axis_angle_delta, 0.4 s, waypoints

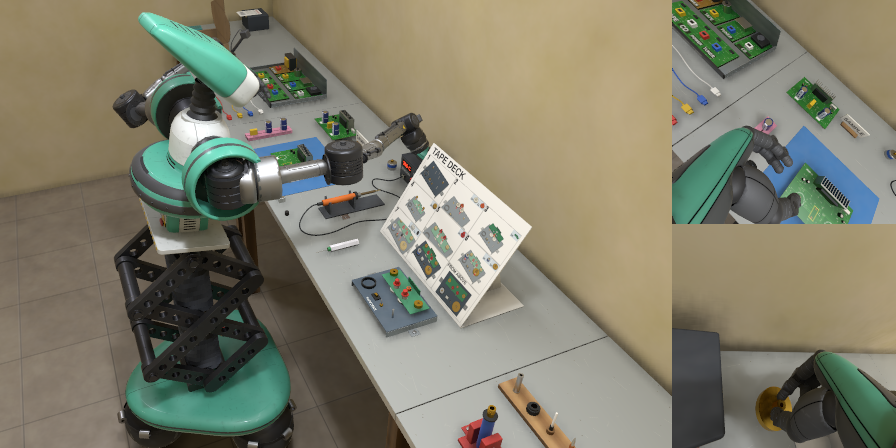R 722 -114 75, 0 -1 -100, 76 -65 1, 1, tips 15 35 124, 16 59 125, 7 45 63, -10 42 57, -22 41 51. L 364 424 199, 33 -72 -61, -53 -67 51, 32, tips 15 -24 124, 24 -70 125, 6 -70 125, -10 -40 66, -21 -39 60. Base. Camera -210 -1427 1096, 34 73 -60, 91 -41 2

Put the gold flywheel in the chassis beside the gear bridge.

right position: -3.5 1.8 5.5; rotation: -0.13 -0.06 -0.99 14.3; gripper: 0.0; thumb: 0.1 1.0 -0.3; index: 0.1 -1.0 -0.3; middle: 0.0 0.0 -0.1; ring: 0.0 0.0 0.0; little: 0.0 0.0 0.0
left position: 0.0 0.0 0.0; gripper: 3.2; thumb: 0.0 0.1 0.0; index: 0.0 0.0 0.0; middle: 0.0 0.1 0.0; ring: 0.0 0.0 -0.1; little: 0.0 0.0 -0.1
